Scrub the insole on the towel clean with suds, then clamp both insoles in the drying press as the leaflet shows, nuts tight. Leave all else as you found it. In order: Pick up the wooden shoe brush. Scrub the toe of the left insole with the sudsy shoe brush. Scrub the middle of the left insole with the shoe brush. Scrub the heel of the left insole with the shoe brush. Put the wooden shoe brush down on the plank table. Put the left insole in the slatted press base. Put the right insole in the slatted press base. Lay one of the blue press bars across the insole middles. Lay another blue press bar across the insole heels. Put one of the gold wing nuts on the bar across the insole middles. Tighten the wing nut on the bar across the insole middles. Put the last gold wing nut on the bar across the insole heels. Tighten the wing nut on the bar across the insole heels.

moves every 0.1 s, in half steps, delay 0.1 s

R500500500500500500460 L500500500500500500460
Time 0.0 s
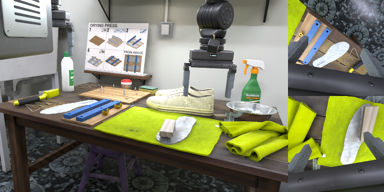C514 R546535408500600500400500501110e573454356 L426511432500600500400500501110e369421422

R484500501500486500460 L494504500500486500460
R460502503500464500460 L484510497500462500460
R433504505500440500464 L474520496500436500500
R411506507500422500500e481478561 L466526495500418500500
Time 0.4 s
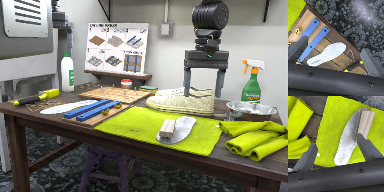C514 R541536408500600500401500486074e572454358 L424513432500600500401500485109e367422422

R399506508500410500500e472470576 L462528495500408500460e467518514
R397504508500408500500e465470586 L460528495500404500460e469510508
R397506506500406500500e459478589 L460528495500402500460
R397506506500406502500e451484591 L462530493500404500460
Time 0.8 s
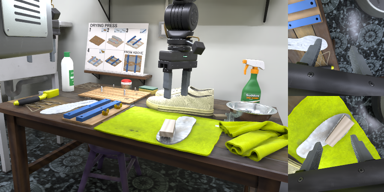C514 R524537410500600500422501438060e567449373 L418517431500600500424500436058e361426425

R397506508500408502500e445486592 L462528495500404500460
R397506508500408500500 L462528493500402500471e467516508
R397506506500408500500 L460528493500402500500e470510504
R397506506500406500500 L460528493500404500500e465518505
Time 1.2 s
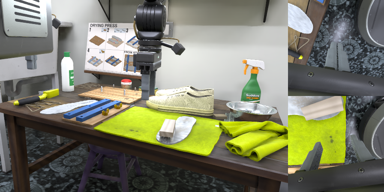C514 R501538411501600500482500402060e556446391 L410524430500600500488500401000e354431427

R397506508500406502500 L462530493500404500500e461530509
R397506508500408502500 L462528495500404500500e463530507
R397506508500408500500 L462528495500402500500
R399508506500408500500 L462528495500402500500
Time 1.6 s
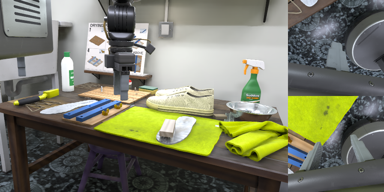C514 R481540413500600500545500411060e538445409 L402530429500600500552500414000e347436429

R397506508500408500500 L462528493502402500500e474508500
R399506508500408500500 L462528493500404500500e474504498
R397506508500406500500 L462526493500404500500e468514500
R397506508500406502500 L460528495500402500500e464530501
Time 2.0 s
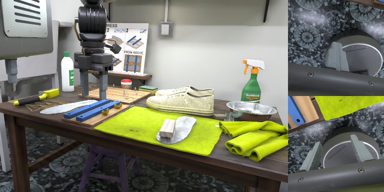C514 R461541414500600500590500456060e517447422 L395535427500600500594500465000e341439429

R397506508500408502500 L464526495500414500500
R399508506500408502500 L474520496500432500500
R409506505500418500500e406500517 L484512497500456500500
R427504504502434500500e421496508 L492506499
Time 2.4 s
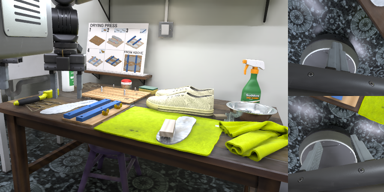C514 R440543415500600499598500518060e496448428 L388540426501600500598499519000e334445429

R456502505502460500500
R482502501500482502500 L500500498500500502500
hold
R502500500
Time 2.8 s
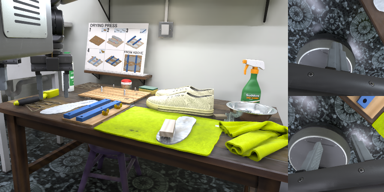C514 R432543416500600500591500542060e485448429 L388541426500600500597500523000e333446429

hold
B500500499
B500500493
B500500483
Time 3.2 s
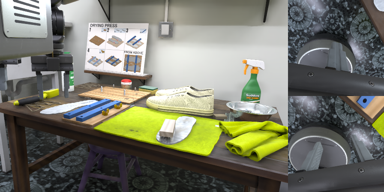C514 R433543416500600500591500541060e486448429 L388541426500600500597500523000e333445429

B500500470
L502498500 B500500458
B500500448
R502500498 L504500500 B500500439
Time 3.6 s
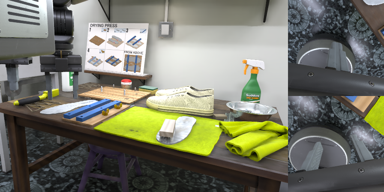C514 R442543414500600500595500532060e494448424 L398541428500600500599500514000e342445435

L502500500 B500500431
L502500500 B500500424
R502498500 B500500419
B500500417
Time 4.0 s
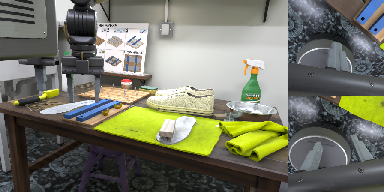C514 R460543407500600500599500513060e513448407 L420541430500600500600500494000e365445446

B500500417
B500500418
B500500421
B500500425
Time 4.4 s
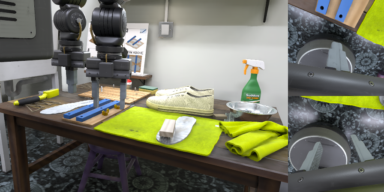C514 R480543394500600500599500489060e531448382 L446541425500600500596500471000e397445455

B500500432
B500500440
B500500449
B500500460
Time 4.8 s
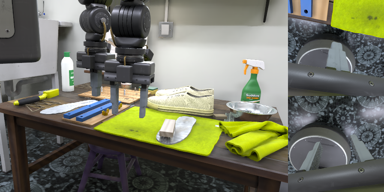C514 R493543380499600500596501471060e541448358 L466541418500600500589500454000e424445456

B500500472
R498500502 L498500502 B500500484
L496500502 B503500496
R498500502 B512500504
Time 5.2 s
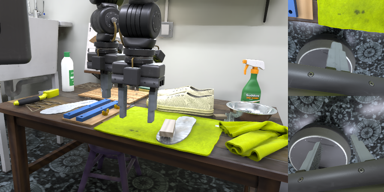C514 R497543375499600500593501464060e544448346 L473541414500600500585500447000e436445454

B526500509
B541500513
B552501517
B560501520
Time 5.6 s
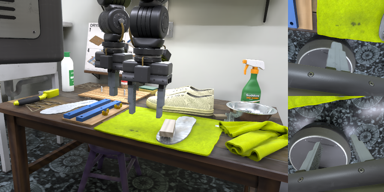C514 R502543383500600500594500466060e550448355 L477540421500600501586500449000e440445461

B564501520
B563501519
B559501519
B550501515
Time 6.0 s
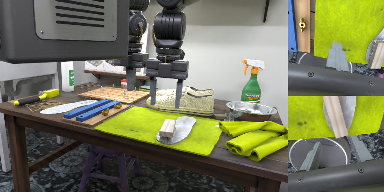C514 R516543406499600500596501471060e565448381 L489541443500600500589500454000e449445480

B538501511
B524500507
hold
hold
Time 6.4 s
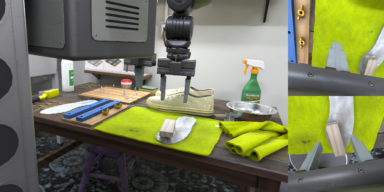C514 R525543422499600500597501475060e574448398 L496541458500600500590500457000e455445493

hold
hold
hold
R495516490
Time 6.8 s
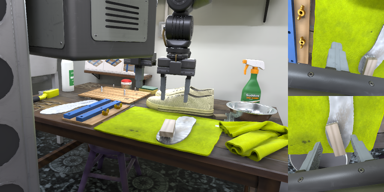C514 R525543421500600500597500475060e575448398 L496541458500600500590500457000e455445494

R488532477500498500500
R483552465
R481564462500498500500
R486566469
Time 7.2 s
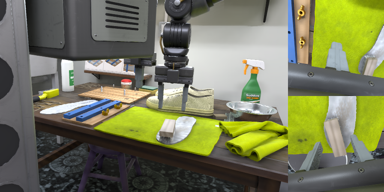C514 R522550417500600500597500476060e574453399 L496541457500600500590500457000e455445494

R491558481
R497548492
R498540498500498500460
R500524500500500500460
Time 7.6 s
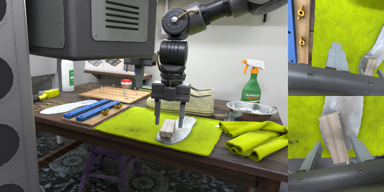C514 R521560413500600500597500476060e573464400 L496541457500600500590500457000e455445494

R500510500500500500460
R500500500500500500460
R500494500
R500470500
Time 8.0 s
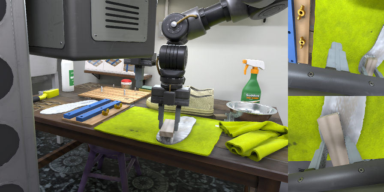C514 R521563413500600500597500477036e573467400 L496541457500600500590500457000e455445494

R502440500
R508410505502506498500e508418495
R519398511502514498500e513400485
R548408526502530498500
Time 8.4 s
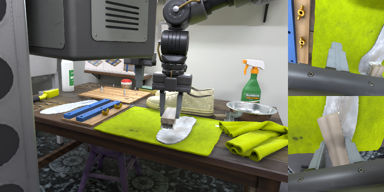C514 R522551414500600501597500474036e574458400 L496541457500600500590500457000e455445494

R575434540504544498500
R597466549506558498500
R606488554508564497500
R608498556508566497500
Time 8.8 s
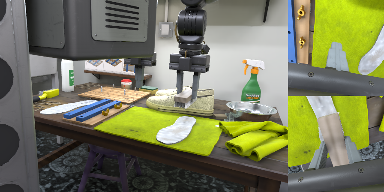C514 R537539422502600503584500445036e581445391 L496541457500600500590500457000e455445494

R606500558508564499500 L504500500500500500540
R608500558510564499500 L528506498498500502540
R608502556512566499500e518510477 L558514496494500504540
R608502556512566499500e513508483 L591520495492500503540
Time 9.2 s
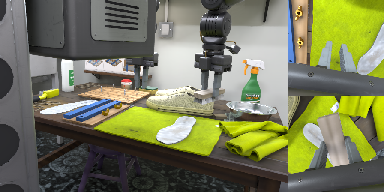C514 R558539433505600508552504415036e587447384 L499541457499600499590500457025e457446493

R608502558512566501500e507512492 L607524494490500503540
R608502558512564501500e504516496 L615524495490498503535
R608502556514564501500 L617526495490498505500
R608500558514564503500 L619524495490500505500
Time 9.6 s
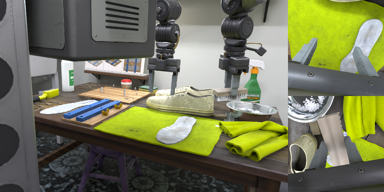C514 R579539444508599512509511401036e589449381 L520546456496600492591500458081e470451485

R608500558516564503500 L615524495490500503500
R606500558516564503500 L599520496492500501500
R604500558514564503500 L575516496494498502500
R587500549512554505500 L542508497
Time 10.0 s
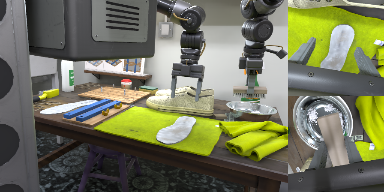C514 R601539456511598517466520408036e588454384 L541550456493599485591500458082e487457468

R563500537510540503500 L516504501
R534500523506522500500
R513500511 L500500500
hold
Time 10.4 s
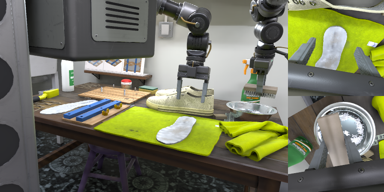C514 R612539462513597519444523420036e581458393 L545551456493598484591500458082e492460461

hold
hold
R490516505 L493524483
R481536511 L486550469
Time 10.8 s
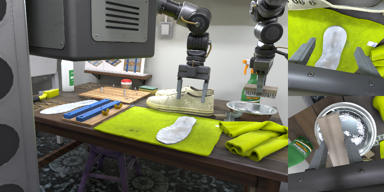C514 R612540462514597519444524420036e581458393 L545551455493599485591500458082e492460461

R475560516502500500500 L484572467498502500500
R477568516 L490574479
R481572511 L495560488
R489564507500500498500 L498538494500500500460
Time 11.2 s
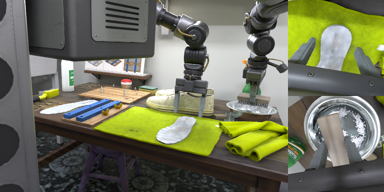C514 R608551465513597520444524420036e578465395 L542565450492598484591500458082e491468461

R496554502 L500518500500500500460
R498542502500498498500 L500506502500500500460
R502524500498486498500 L500500500500500500460
R500510500496478496500 L500500500502500500490
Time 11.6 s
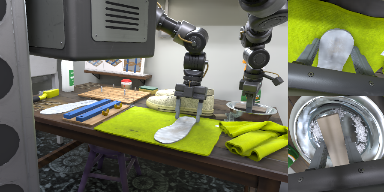C514 R607562465514597520445524420036e575473398 L542568450492598484591500458066e492472459

R500500500502508500500 L500500500500500500490
R500500500505540508500 L500500500500500498490
R500500498504528506500 L500500500
R498494500498494500500 L500500500500500500500
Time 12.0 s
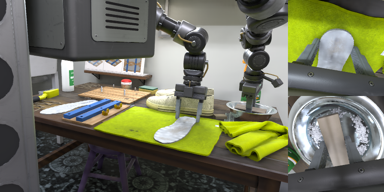C514 R607562465514597520441525423036e574474398 L542568450493598484591500458066e492472459

R500468500498482496500
R500440500e525448488
R496410496500498500500
R487398487498498500500
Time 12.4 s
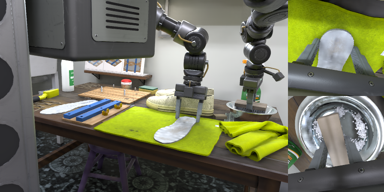C514 R607555465514597520444525421036e576470397 L542568450492598484591500458066e492472459

R463416465496496502500
R436446441494494504500
R418480423492494505500
R412498419492494505500
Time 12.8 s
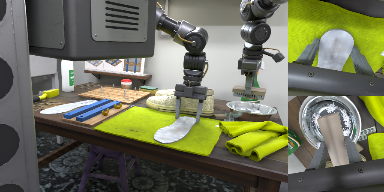C514 R598540457513597518446522419036e585457388 L542568450493598484591500458066e492472459

R410506417490494505500e529494456
R410506417490494505500e523480464
R408506417489494507500e514476475
R406508417491494507500e510472481
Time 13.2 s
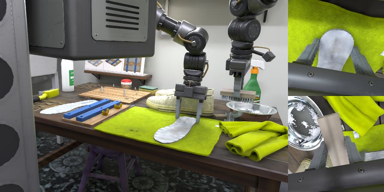C514 R583541443510599514448517416036e592455378 L542568450492598484591500458066e492472459

R408510417491494507500e507478485
R410508417492494505500e503484492
R410508417490492505500e496480504
R410508419490492505500e491482513
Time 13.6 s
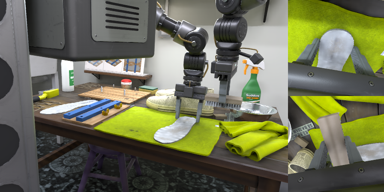C514 R563542425506599509452510413036e594450375 L542568450493598484591500458066e492472459

R408508419489494507500e491492517
R406512419491494507500e484512525
R405524427492494505500e477524540
R406538439494496506500e466540554
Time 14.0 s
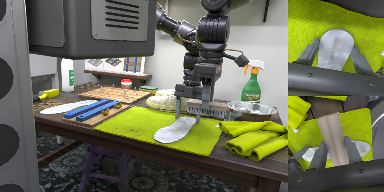C514 R545544409502600503456504410036e592449378 L542569450493598484591500458066e492472459

R409558459496498504500
R417574478
R440576491
R466562497
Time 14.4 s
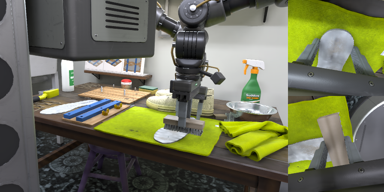C514 R528557401500600500457501410036e583460390 L542569450493598484591500458066e492472459

R488540499
R492522501
R473508512
R446504524
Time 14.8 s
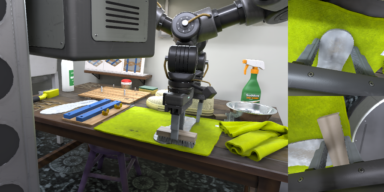C514 R525564401500600501457501410036e580469393 L542568450492598484591500458066e492472459

R425504536498498500500
R425504536e425504560
R477504510
R538504481
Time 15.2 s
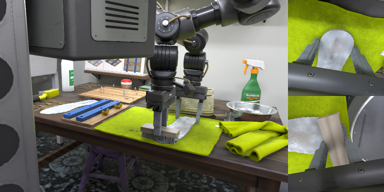C514 R513564407501600500457500410036e569470403 L542568450493598484591500458066e492472459

R581504462
R581504462
R525504488
R463504517
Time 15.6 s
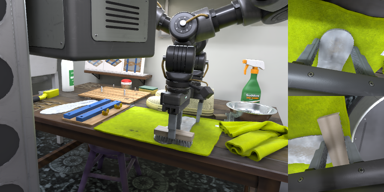C514 R524564402499600501457500409036e579469394 L542568450492598484591500458066e492472459

R423504538
R421504538
R477504510e479500518
R538504481 L500500498
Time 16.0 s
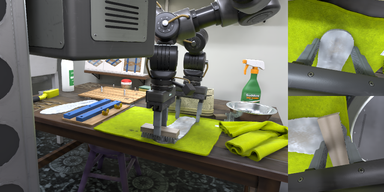C514 R513564407501600500457500410036e569470403 L542568450493598484591500457066e492472459

R581504462
R581504462
R527504488
R465504515
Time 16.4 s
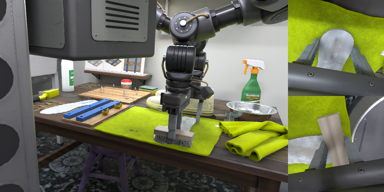C514 R525564402499600501457500410036e579469394 L542568450492598484591500458066e492472459

R427504535
R427502535e427504561
R452492522e449484542
R485484515e476464520
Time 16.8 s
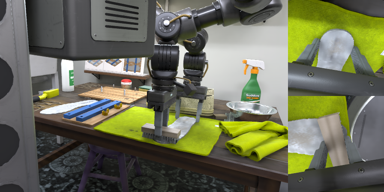C514 R513564407500600500457500410036e569470403 L542568450493598484591500458066e492472459

R521484540e508454499
R541492569e521466488
R536500559e519484487
hold
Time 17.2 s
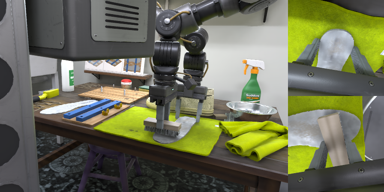C514 R517562416500600500457500410036e568463404 L542569449493598484591500458066e492472459

R502498504
hold
R500500500
Re494484506
